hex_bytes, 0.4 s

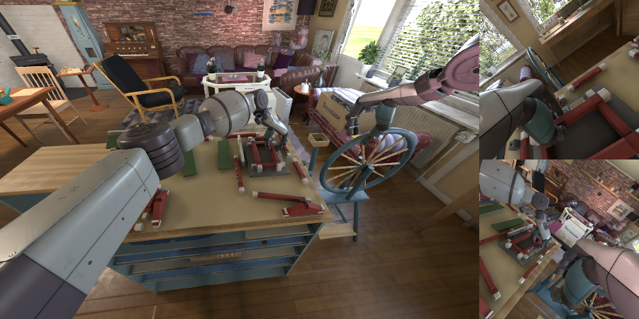R 369 282 428, 0 100 0, -28 0 96, 30, tips 21 33 153, 29 83 154, 5 83 154. L 165 500 643, -7 100 0, -100 -7 -7, 22, tips 21 -37 153, 30 -79 154, 5 -80 154. Base. Head -6 42. Camera 1415, 0 67 74, 100 0 0

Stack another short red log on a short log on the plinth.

800800800800800800BF08008008008008008008008008008018037DB800800800BCD7FF80E7FB8007ED7FF800800800800800800800800
